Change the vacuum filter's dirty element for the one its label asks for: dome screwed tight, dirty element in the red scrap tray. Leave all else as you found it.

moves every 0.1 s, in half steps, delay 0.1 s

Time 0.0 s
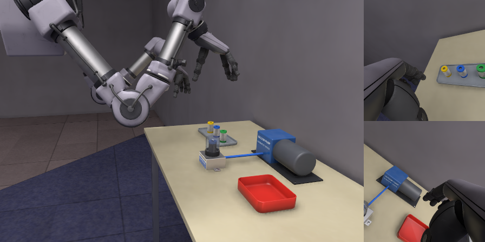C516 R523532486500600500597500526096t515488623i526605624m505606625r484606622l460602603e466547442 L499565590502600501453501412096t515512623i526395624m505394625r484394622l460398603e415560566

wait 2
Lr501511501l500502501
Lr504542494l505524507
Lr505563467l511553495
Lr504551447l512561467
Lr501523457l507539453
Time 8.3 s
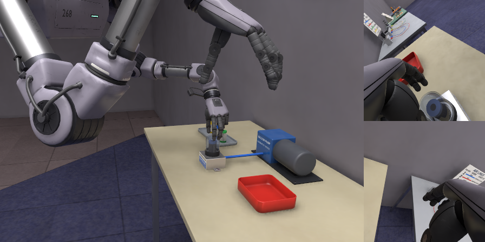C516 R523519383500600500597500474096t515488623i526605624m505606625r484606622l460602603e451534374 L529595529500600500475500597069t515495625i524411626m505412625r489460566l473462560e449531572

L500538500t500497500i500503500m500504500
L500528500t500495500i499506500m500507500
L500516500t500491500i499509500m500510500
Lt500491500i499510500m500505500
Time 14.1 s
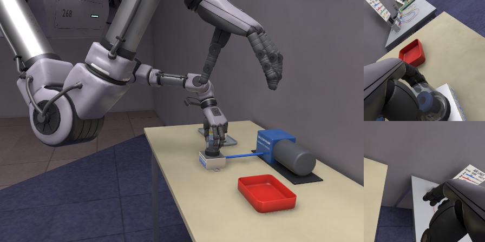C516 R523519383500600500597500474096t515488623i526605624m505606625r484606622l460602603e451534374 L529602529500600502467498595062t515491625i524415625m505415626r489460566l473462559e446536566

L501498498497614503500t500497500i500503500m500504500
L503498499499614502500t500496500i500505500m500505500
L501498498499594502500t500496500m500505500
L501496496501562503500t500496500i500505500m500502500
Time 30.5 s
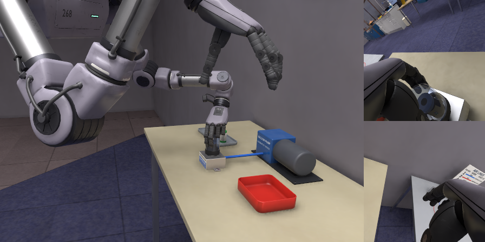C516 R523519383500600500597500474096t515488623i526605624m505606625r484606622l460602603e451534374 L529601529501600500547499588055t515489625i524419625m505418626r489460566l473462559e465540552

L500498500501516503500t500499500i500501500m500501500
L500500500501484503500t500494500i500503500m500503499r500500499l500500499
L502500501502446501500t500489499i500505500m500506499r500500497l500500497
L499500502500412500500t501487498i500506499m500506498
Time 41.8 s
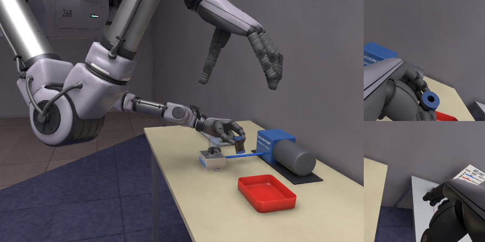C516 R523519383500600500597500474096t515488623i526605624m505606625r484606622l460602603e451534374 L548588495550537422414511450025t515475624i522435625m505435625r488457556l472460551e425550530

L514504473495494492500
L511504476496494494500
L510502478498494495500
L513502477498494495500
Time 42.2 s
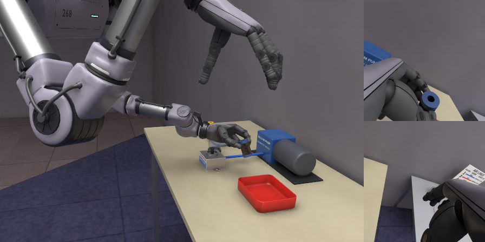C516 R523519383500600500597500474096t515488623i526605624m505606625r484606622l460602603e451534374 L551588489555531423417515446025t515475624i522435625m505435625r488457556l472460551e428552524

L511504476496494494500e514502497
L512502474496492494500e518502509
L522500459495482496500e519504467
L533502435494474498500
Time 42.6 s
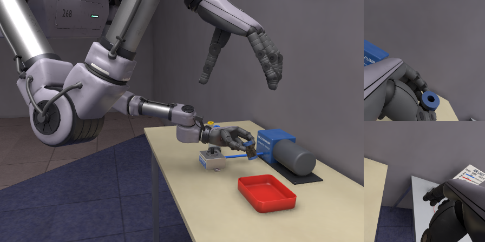C516 R523519383500600500597500474096t515488623i526605624m505606625r484606622l460602603e451534374 L554588484561526425421517441025t515475624i522435625m505435625r488457556l472460551e431552522

L533504429497476503500
L527502446500482506500
L522502463503486510500
L521502461502488511500
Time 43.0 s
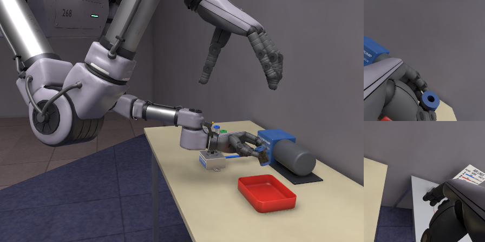C516 R523519383500600500597500474096t515488623i526605624m505606625r484606622l460602603e451534374 L561589472572526436431514429025t515475624i522435625m505435625r488457556l472460551e436552509

L527510450506490519500
L534520444510494529500
L532532448516500538500
L523538462518508539500
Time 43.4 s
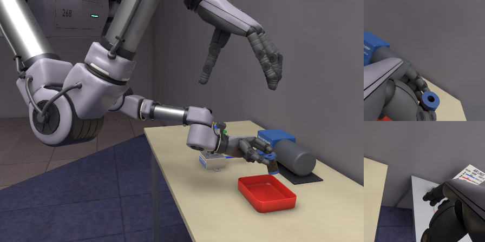C516 R523519383500600500597500474096t515488623i526605624m505606625r484606622l460602603e451534374 L567592462571541442435507425025t515475624i522435625m505435625r488457556l472460551e443552504

L511538481516512532500
L507530494512510524500
L503518499508508514500
L500508500504504506500
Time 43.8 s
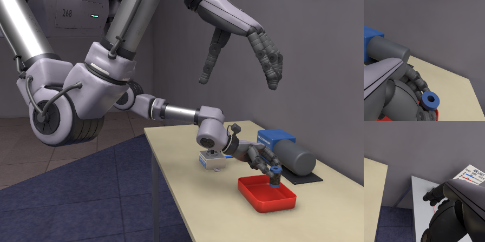C516 R523519383500600500597500474096t515488623i526605624m505606625r484606622l460602603e451534374 L569599458557560444430500429025t515475624i522435625m505435625r488457556l472460551e452551504

hold
hold
L502502501
L502518501
L500536500
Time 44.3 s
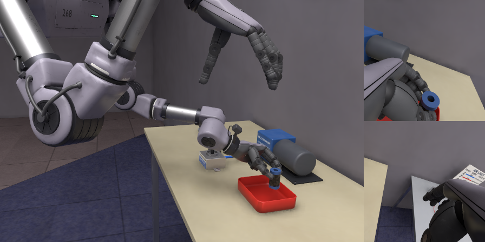C516 R523519383500600500597500474096t515488623i526605624m505606625r484606622l460602603e451534374 L569600458556561444429500430025t515475624i522435625m505435625r488457556l472460551e453551504

L498550499
L498552499
L500544500
L500532500t502487497i500507499m500506498
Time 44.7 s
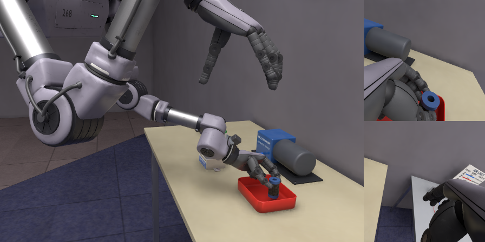C516 R523519383500600500597500474096t515488623i526605624m505606625r484606622l460602603e451534374 L569609458556561443429500430025t515475624i522435625m505435625r488457556l472460551e456550503

L500520500t500496499i500502499m500502499
L500512500t500501500i500499500m500499500
hold
Lt500501500i500499500m500499500
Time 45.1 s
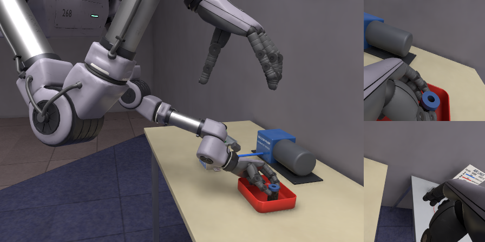C516 R523519383500600500597500474096t515488623i526605624m505606625r484606622l460602603e451534374 L569614458556561443429500430027t515476624i522434625m505435625r488457556l472460551e459549502

Li500499500m500499500
Lt500503500i500497500m500497500
Lt500506500i501493500m500492500r500501503l500501502
Lt500508500i501490500m500489500r500501505l500501504
Li501491500m500490500r500501505l500501504
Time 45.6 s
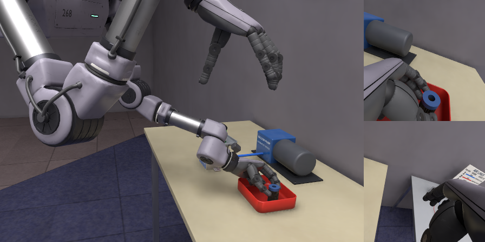C516 R523519383500600500597500474096t515488623i526605624m505606625r484606622l460602603e451534374 L569614459556561444429500430035t515480624i523430625m505430625r488457557l472460551e459549502

Lr500501505l500501505
Lr500501505l500501504
L497488503r500501504l500501504
L493466508
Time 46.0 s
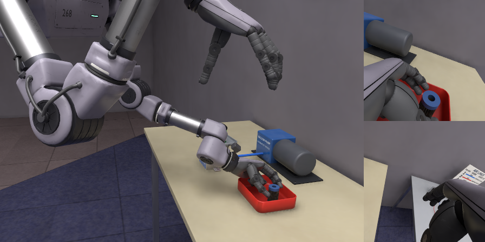C516 R523519383500600500597500474096t515488623i526605624m505606625r484606622l460602603e451534374 L569614458556561444429500430050t515485624i523421625m505421625r489459563l473462557e459549502

L486444516496496499500r500501501
L478428524488490493500
L473422539481486489500
L469426561480482486500
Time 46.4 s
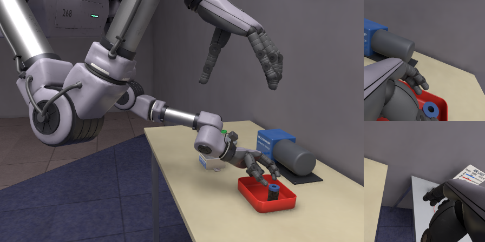C516 R523519383500600501597500474096t515488623i526605624m505606625r484606622l460602603e451534374 L566604461558558443431499428050t515486624i523421625m505421625r489460566l473462559e451551505

L467444584483482487500
L467468599490482492500
L470486608495484496500
L471496611499486497500
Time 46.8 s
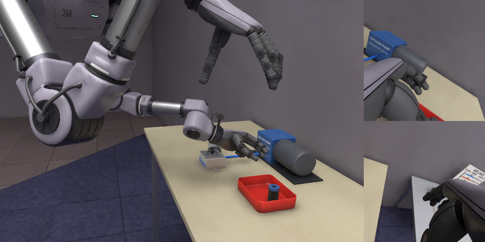C516 R523519383500600501597500474096t515488623i526605624m505606625r484606622l460602603e451534374 L560592477569547445440495420050t515486624i523421625m505421625r489460566l473462559e438553516

L473498614501488498500
L471500613503490499500
L473500612504490500500
L471500613506490502500
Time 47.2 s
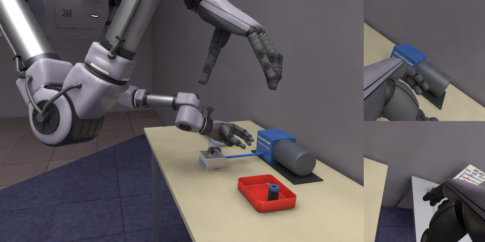C516 R523519383500600501597500474096t515488623i526605624m505606625r484606622l460602603e451534374 L554591500574547451447496415050t515486624i523421625m505421625r489460566l473462559e433550534

L471500611507490503500
L472498609509492503500
L475498608511492504500
L474500610511492504500
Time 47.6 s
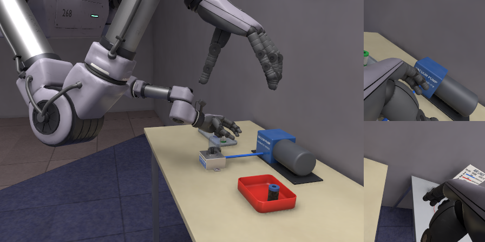C516 R523519383500600501597500474096t515488623i526605624m505606625r484606622l460602603e451534374 L548591523576550458452499412050t515486624i523421625m505421625r489460566l473462559e430543554

L473500612512492507500
L471498611512492507500
L472498609512490507500
L473500607512490507500
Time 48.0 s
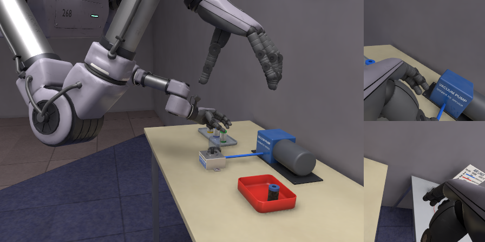C516 R523519383500600501597500474096t515488623i526605624m505606625r484606622l460602603e451534374 L543591546576557467457505410050t515486624i523421625m505421625r489460566l473462559e430530572

L472500609512488507500
L475498608512486507500
L472498609511484506500
L473500607509482503500
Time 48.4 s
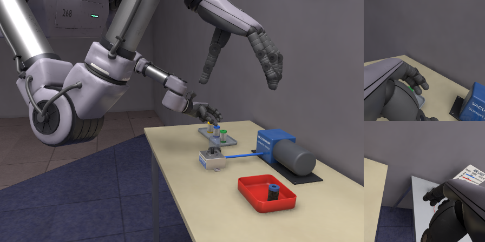C516 R523519383500600501597500474096t515488623i526605624m505606625r484606622l460602603e451534374 L537591569575562478464511407050t515486624i523421625m505421625r489460566l473462559e433517585

L472502609508476501500
L475508608505470498500
L482518600498462493500
L490534584490452488500
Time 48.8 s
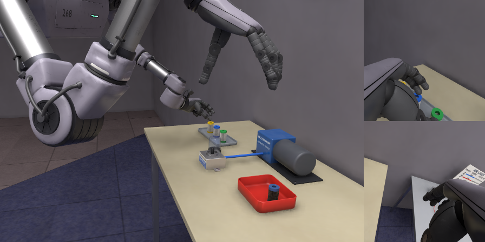C516 R523519383500600501597500474096t515488623i526605624m505606625r484606622l460602603e451534374 L532591592577564493479515403050t515486624i523421625m505421625r489460566l473462559e435509590

L498544561485448484500
L506546534483454483500
L511540517486464486500
L511530506489474489500
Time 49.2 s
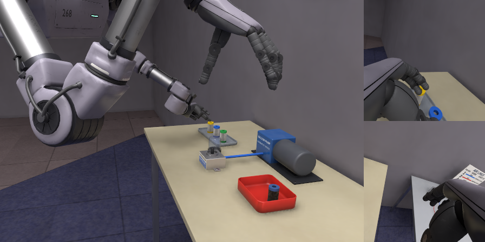C516 R523519383500600500597500474096t515488623i526605624m505606625r484606622l460602603e451534374 L531599607582556514512507401050t515486624i523421625m505420625r489460566l473462559e436520583

L506518502493482495500
L502508501496492499500
hold
hold
